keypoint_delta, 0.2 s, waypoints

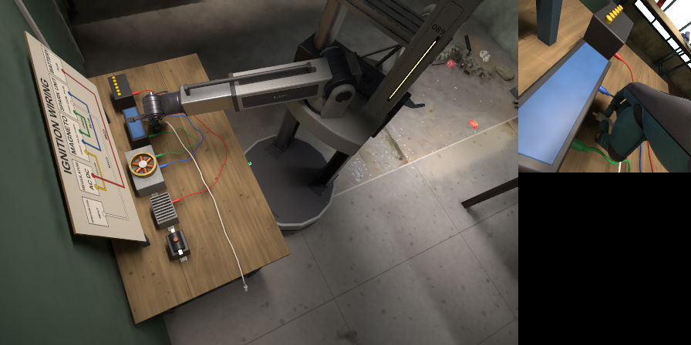R -258 1167 706, 9 98 -19, -30 21 93, 0, tips 18 38 104, 19 57 103, 7 33 70, -8 29 64, -17 31 56. Base. Camera 2019, 13 91 40, 99 -14 0

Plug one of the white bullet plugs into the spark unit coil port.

R495500498t501517487i503485490m500500500r500500499l500500501 B500500500
